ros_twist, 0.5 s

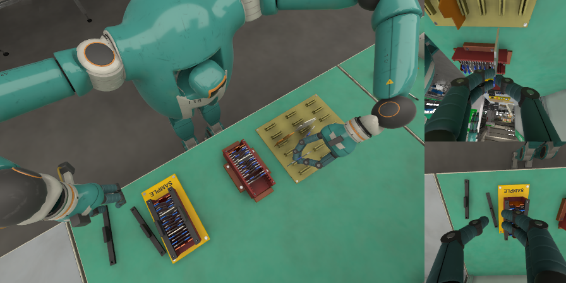R 342 -389 235, 0 0 -100, 0 100 0, 21, tips 0 -20 145, 12 18 147, -12 18 147. L 499 123 152, -12 -60 -79, 99 -9 -8, 0, tips 0 6 145, 12 -7 146, -12 -7 146. Base. Camera 501 -175 713, -32 17 -93, 53 85 -3

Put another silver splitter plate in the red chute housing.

right_twist: {linear: {x: 0.000, y: 0.000, z: 0.000}, angular: {x: 0.00, y: 0.00, z: 0.00}}
right_gripper: {position: 0.022}
right_thumb: {thumb_x: 0.000, thumb_y: 0.000, thumb_z: 0.000}
right_index: {index_x: 0.000, index_y: 0.000, index_z: 0.000}
right_middle: {middle_x: 0.000, middle_y: 0.000, middle_z: 0.000}
left_twist: {linear: {x: -0.024, y: -0.243, z: -0.002}, angular: {x: 0.03, y: 0.01, z: 0.07}}
left_gripper: {position: 0.000}
left_thumb: {thumb_x: 0.000, thumb_y: 0.000, thumb_z: 0.000}
left_index: {index_x: 0.000, index_y: 0.000, index_z: 0.000}
left_middle: {middle_x: 0.000, middle_y: 0.000, middle_z: 0.000}
cmd_vel: {linear: {x: 0.000, y: 0.000}, angular: {z: 0.000}}
